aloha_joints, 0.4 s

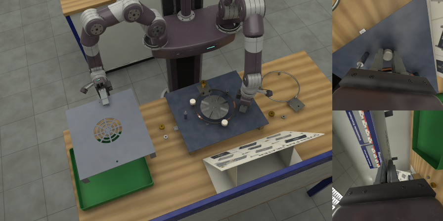R joints 77 35 44 94 -83 -93 -83, 358 -475 218, 99 12 6, 5 1 -100, 8. L joints -6 29 33 88 0 31 -116, 458 144 90, -1 0 -100, 85 -53 -1, 27. Torso joints 744. Base. Camera 1086 -286 1277, -51 5 -86, 22 97 -7
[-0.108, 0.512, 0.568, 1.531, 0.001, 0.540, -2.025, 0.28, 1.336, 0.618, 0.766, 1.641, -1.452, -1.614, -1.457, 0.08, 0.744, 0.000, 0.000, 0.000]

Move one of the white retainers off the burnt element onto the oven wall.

[-0.108, 0.525, 0.579, 1.528, -0.002, 0.512, -2.022, 0.01, 1.334, 0.632, 0.770, 1.631, -1.447, -1.642, -1.468, 0.00, 0.744, 0.000, 0.000, 0.000]
